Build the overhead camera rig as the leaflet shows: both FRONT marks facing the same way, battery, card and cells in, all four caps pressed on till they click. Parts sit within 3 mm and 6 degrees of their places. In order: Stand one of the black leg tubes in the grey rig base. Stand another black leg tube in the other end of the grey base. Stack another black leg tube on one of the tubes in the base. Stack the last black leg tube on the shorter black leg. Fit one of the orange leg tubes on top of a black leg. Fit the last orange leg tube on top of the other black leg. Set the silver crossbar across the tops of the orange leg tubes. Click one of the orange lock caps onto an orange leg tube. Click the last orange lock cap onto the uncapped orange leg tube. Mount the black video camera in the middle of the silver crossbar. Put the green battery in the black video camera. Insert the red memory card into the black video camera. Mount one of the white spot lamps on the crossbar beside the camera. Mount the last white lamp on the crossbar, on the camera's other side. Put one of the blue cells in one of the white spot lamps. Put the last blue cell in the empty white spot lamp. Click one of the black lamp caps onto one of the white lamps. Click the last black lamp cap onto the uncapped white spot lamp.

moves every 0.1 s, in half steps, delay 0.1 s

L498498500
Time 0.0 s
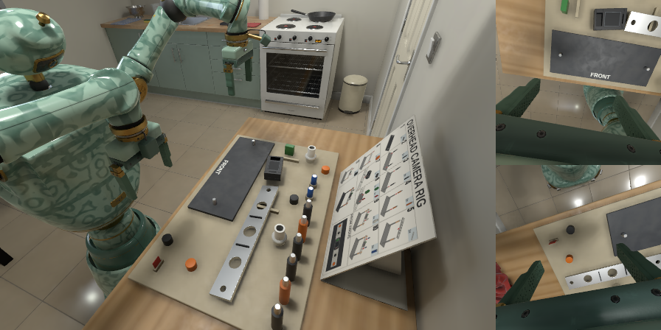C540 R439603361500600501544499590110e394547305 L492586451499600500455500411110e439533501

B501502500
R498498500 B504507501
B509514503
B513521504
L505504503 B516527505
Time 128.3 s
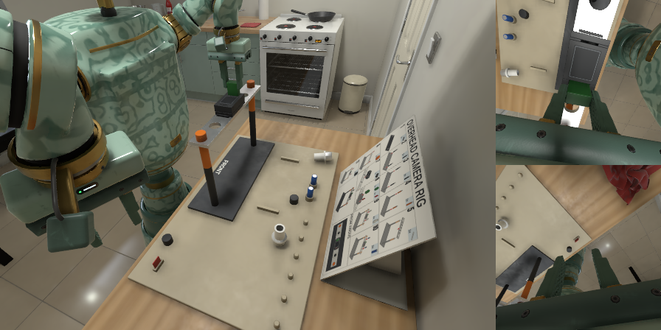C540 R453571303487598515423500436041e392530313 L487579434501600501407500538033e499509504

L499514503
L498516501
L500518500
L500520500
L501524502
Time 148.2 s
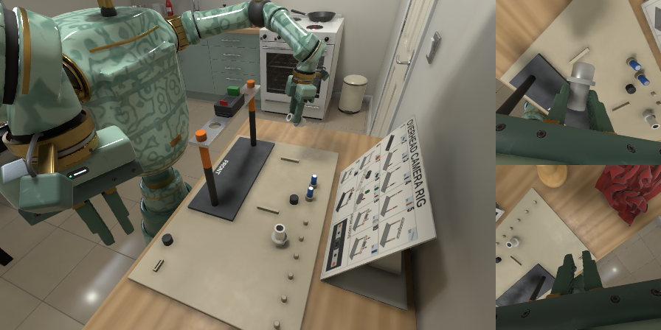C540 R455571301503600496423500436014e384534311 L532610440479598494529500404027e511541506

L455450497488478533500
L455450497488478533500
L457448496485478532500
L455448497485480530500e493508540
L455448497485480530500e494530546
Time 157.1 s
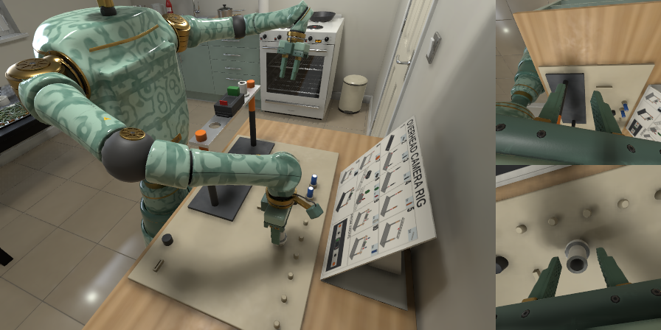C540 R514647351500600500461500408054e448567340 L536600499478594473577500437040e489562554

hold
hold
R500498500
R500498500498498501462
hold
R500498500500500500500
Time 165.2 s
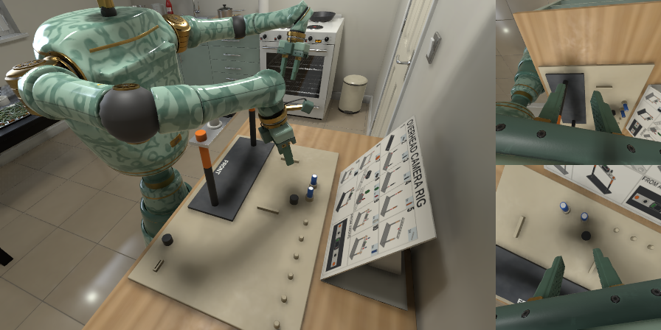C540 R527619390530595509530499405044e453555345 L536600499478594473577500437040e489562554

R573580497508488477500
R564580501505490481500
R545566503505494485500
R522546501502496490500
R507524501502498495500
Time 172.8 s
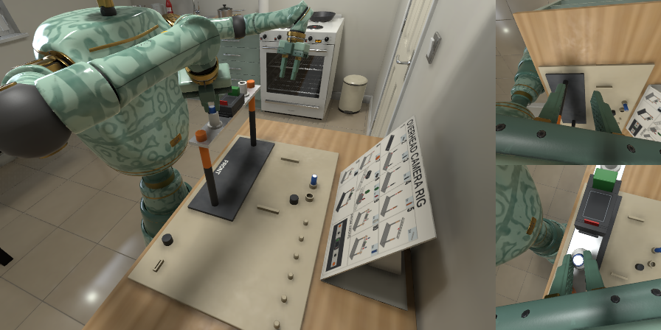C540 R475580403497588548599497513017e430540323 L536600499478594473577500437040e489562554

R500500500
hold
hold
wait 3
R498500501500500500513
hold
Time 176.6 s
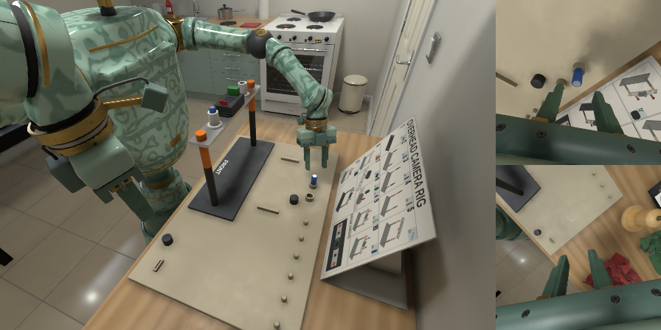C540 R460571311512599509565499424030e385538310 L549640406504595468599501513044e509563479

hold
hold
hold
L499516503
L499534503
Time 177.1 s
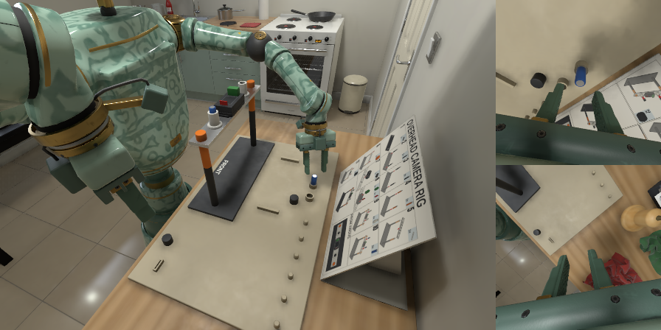C540 R460571311512599509565499424030e385538310 L549641405504595468599501513044e509563479

L498536501
L500524500
L500512500
hold
hold
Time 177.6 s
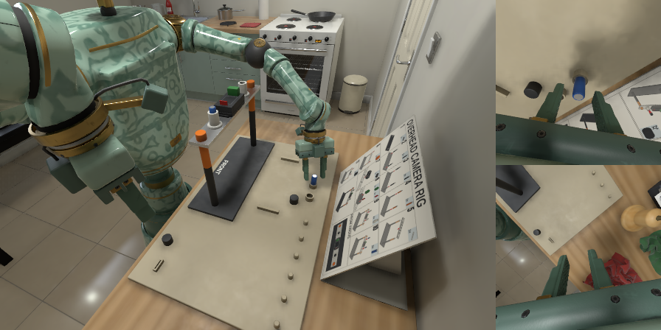C540 R460571311512599509565499424030e385538310 L549648405504595468599501513044e508568477

L499498503502500499464
hold
hold
hold
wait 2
L500478500
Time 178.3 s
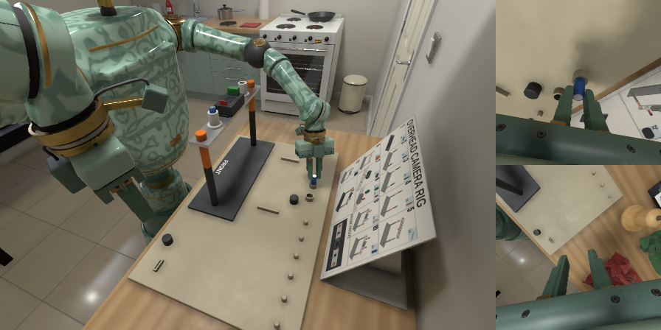C540 R460571311512599509565499424030e385538310 L549648405504595469599500513016e508568477

L501452502500502500500
L505424513500508500500
L506410525498512501500
L507402538498516501500
L505402548500520500500e512442554
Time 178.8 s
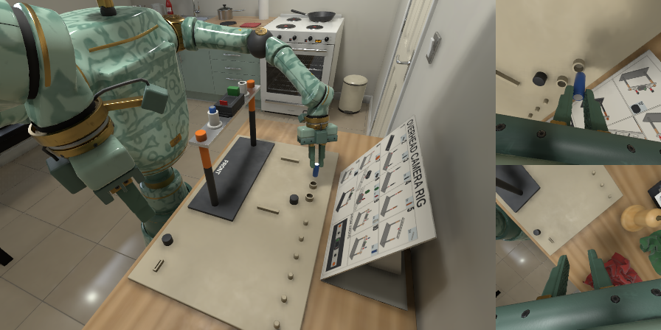C540 R460571311512599509565499424030e385538310 L550634407503595468600500509016e511560483

L497406555501522502500e507442558
L487408557501522502500
L472410557501524502500
L461414556501524502500
L447416553501526502500
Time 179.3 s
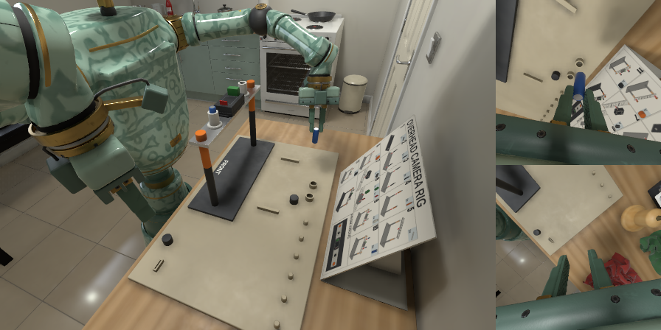C540 R460571311512599509565499424030e385538310 L547607422496595468599500487016e512543503

L436422549501526502500
L427426544501526502500
L423430539501526502500
L419432539501526502500
L414436539501526502500
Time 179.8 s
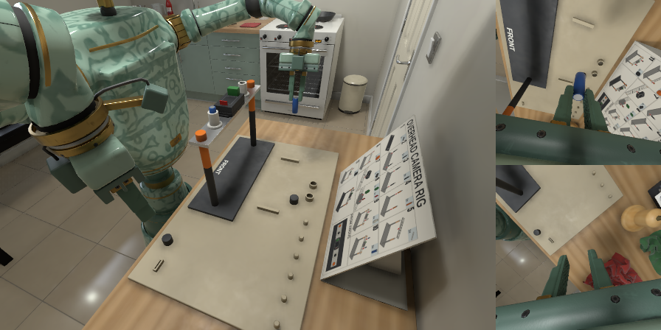C540 R460571311512599509565499424030e385538310 L531590433489595469594500467016e508535516

L411438536501524502500
L411442536501524502500
L409446536501522502500
L409450536501520502500
L415460536501518502500
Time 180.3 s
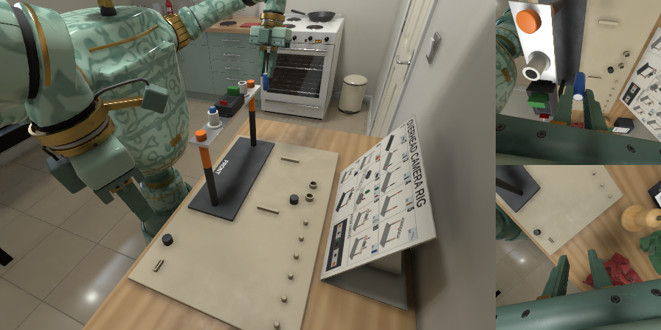C540 R460571311512599509565499424030e385538310 L506572444483595472584500447016e501526530

L425472534501514502500
L450492526501508502500
L475506513501504502500
L491508504
hold
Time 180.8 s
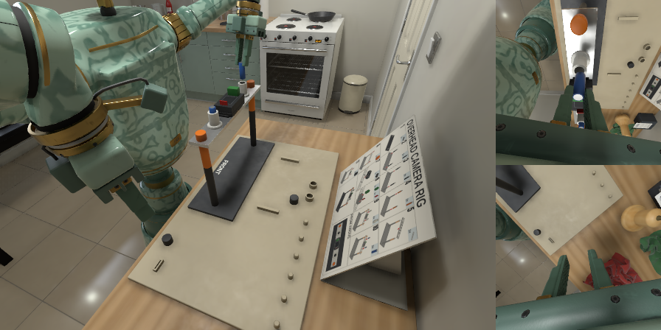C540 R459571311512599509565499424030e385538310 L493569450480595474580500440016e497525535

hold
hold
hold
L500500500
hold
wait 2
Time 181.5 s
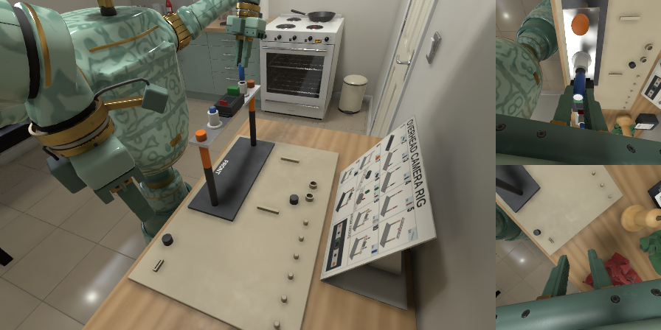C540 R460571311512599509565499424030e385538310 L493569450480595474580501439016e498526535

L500502500
L500506500501500502500
L500510500
L500510500503500501500
L499510503
L498510501
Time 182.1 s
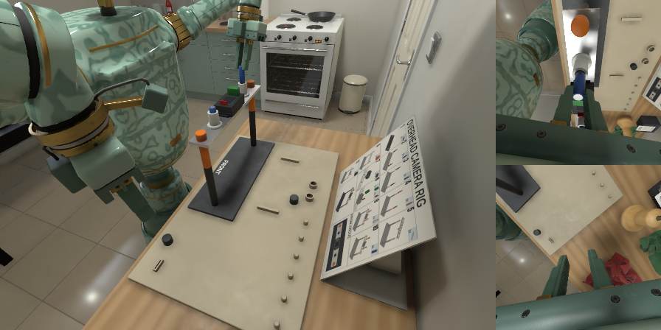C540 R460571311512599509565499424030e385538310 L493572450479595476579502439016e498526535

L498510501
L500510500
L500510500
L500512500
L498512501
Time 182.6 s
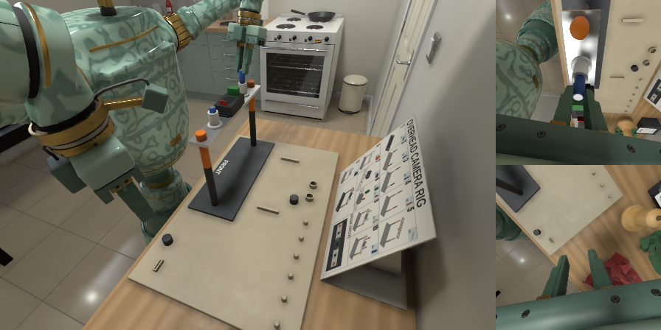C540 R460571311512599509565499424030e385538310 L493574450479595476579502439016e499527535

L499510503
L499510503
L500510500
L500510500
L500510500
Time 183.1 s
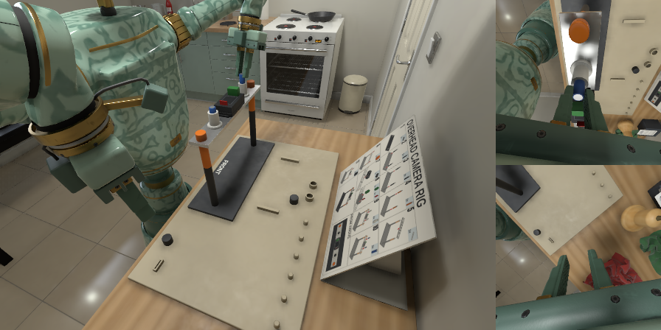C540 R460571311512599509565499424030e385538310 L493577450479595476579502439016e499529535

L498510501
L498510501
L500510500
L500510500
L498508501
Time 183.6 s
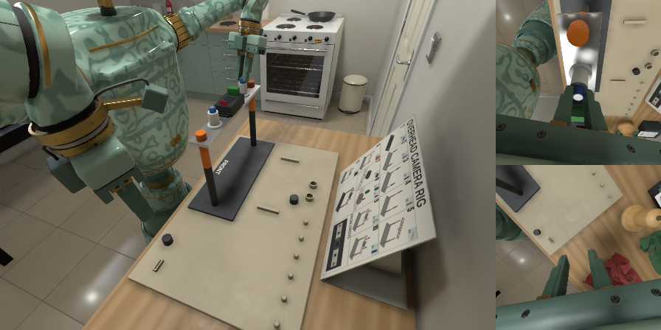C540 R460571311512599509565499424030e385538310 L493580450479595476579502439016e500530535

hold
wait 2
L500502500
L500500500500500500514
hold
hold
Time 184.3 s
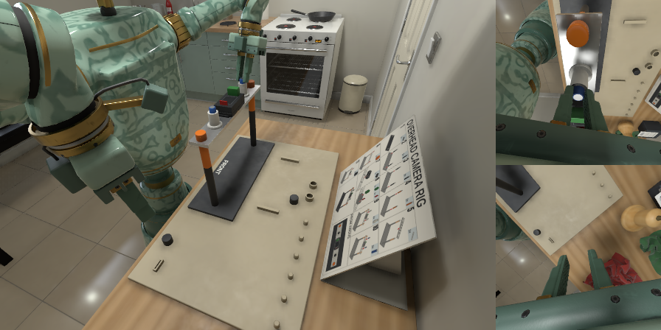C540 R460571311512599509565499424030e385538310 L493581450479595476579502439024e500531535

hold
R499502503500500500524 L498494501
R499514513501502502500 L499478503
R499532524499506503500 L502464506500502500500
R498556536496512506500 L516474522501508497500
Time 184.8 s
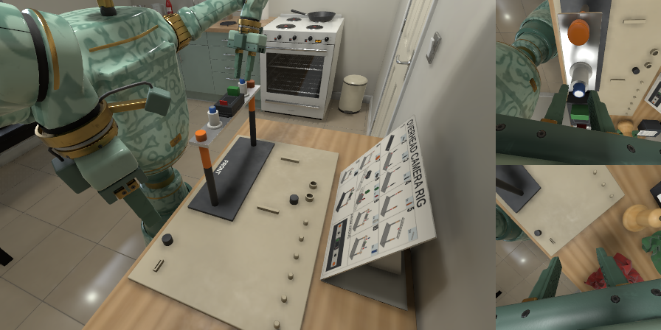C540 R460574314511599508564499423054e385539310 L493577450479595476579502439030e499529536

R495576544494516507500e495514498 L530492539503514497500
R492588547493518509500e498520496 L546516563505524496500
R487590547494520511500e505524496 L558534575507532495500
R485592546494522511500e509524496 L561542576507536495500
R480592545494524511500e514520496 L559542573506538493500
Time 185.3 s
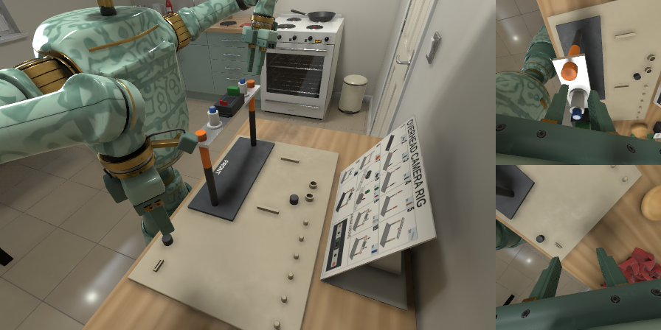C540 R457597326502600501550500413054e386544309 L506581466478596484563501422030e496535543

R473588544497524512500 L557540567505538491500
R469588546497524512500 L556538565505538491500
R468586546495524513500 L557536567507538491500
R466584547497524512500 L555532568504538490500
R460582549497522512500 L556530570504538490500
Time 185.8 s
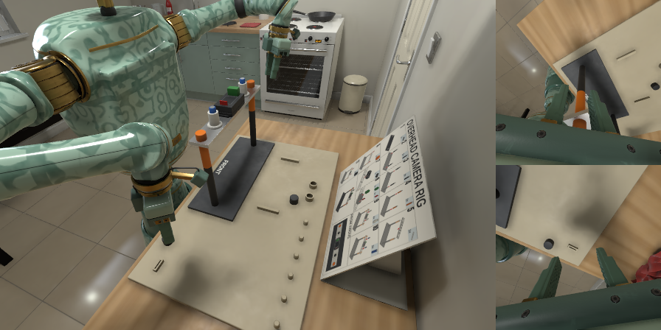C540 R450618336491600497532500405054e390550309 L519591482480598494536501407030e494541547

R456582551498522512500 L558526571502538490500
R455580552498520510500 L561522576502538490500
R455578552499516509500 L560520581502536490500
R460570549501510506500 L555518579502532490500
R466562543500506504500e522530506 L548516571501526493500
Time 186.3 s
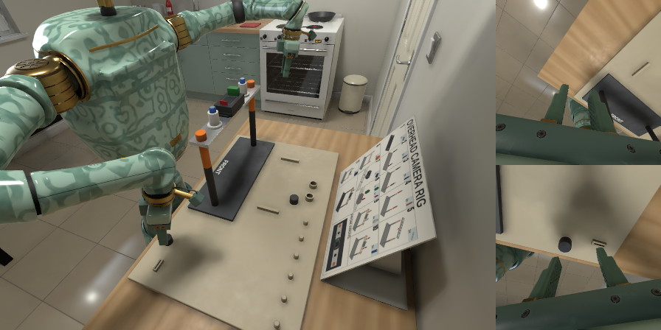C540 R439639350481598498515501401054e396559310 L534597502487599500503500400030e491546552

R478544529e517518504 L531514548500516496500
R489528515 L517514525500508496500
R496512506 L506508508
hold
L499498498500500500500
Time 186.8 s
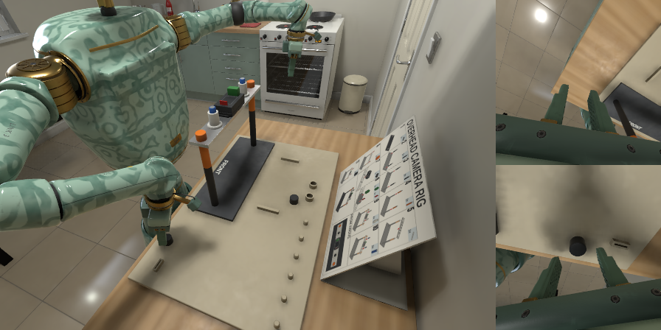C540 R435648356480598498513501401054e400564311 L540600510490600501492500400030e489549554

hold
hold
hold
R500514500 L498500501
R500528500499500498500
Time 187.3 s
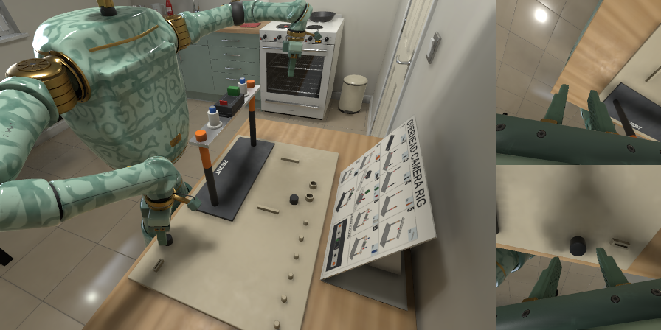C540 R435648355480598498513501401054e400564311 L540600510490600501492500400030e489549554

R500532500
R499528498 L500498500
R500524500
R500516500
R500508500
